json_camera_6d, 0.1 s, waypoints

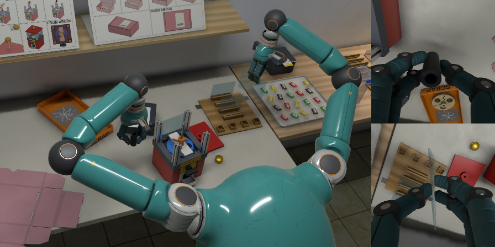R 255 -165 1660, -16 73 66, -60 46 -65, 0, tips 0 -8 145, 12 7 146, -12 7 146. L -174 52 1520, -12 69 71, -84 31 -45, 7, tips 0 14 145, 12 -15 147, -12 -6 146. Base. Camera 1318, 12 -70 -70
{"right": {"position": [0.255, -0.165, 1.660], "rotation": [0.785, 0.500, -0.365, -0.598, 0.462, -0.655], "gripper": 0.000, "thumb": [0.000, -0.008, 0.145], "index": [0.012, 0.007, 0.146], "middle": [-0.012, 0.007, 0.146]}, "left": {"position": [-0.174, 0.052, 1.520], "rotation": [0.534, 0.648, -0.543, -0.837, 0.313, -0.449], "gripper": 0.007, "thumb": [0.000, 0.014, 0.145], "index": [0.012, -0.015, 0.147], "middle": [-0.012, -0.006, 0.146]}, "base": [0.000, 0.000, 0.000]}

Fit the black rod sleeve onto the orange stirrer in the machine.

{"right": {"position": [0.255, -0.164, 1.660], "rotation": [0.782, 0.501, -0.370, -0.603, 0.460, -0.652], "gripper": 0.000, "thumb": [0.000, 0.007, 0.138], "index": [0.012, -0.004, 0.141], "middle": [-0.012, -0.007, 0.139]}, "left": {"position": [-0.121, 0.013, 1.494], "rotation": [0.535, 0.646, -0.545, -0.837, 0.314, -0.449], "gripper": 0.000, "thumb": [0.000, 0.004, 0.141], "index": [0.012, -0.003, 0.142], "middle": [-0.012, -0.003, 0.144]}, "base": [0.000, 0.000, 0.000]}
